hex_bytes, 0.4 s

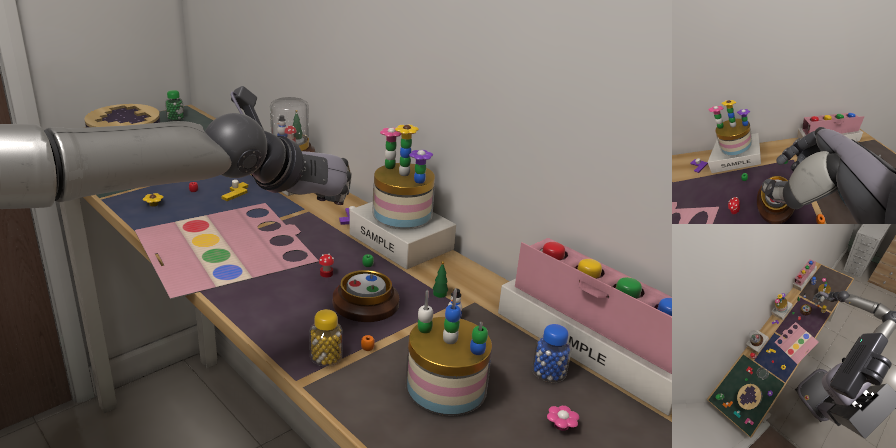R -15 403 862, -2 70 72, 100 0 2, 14, tips 12 21 104, 13 57 105, 5 37 62, -8 34 55. Base. Camera 609, 0 47 88, 100 -1 0

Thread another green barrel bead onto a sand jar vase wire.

8097FC80B800800800D46800800800800800800800800800800800800800800800
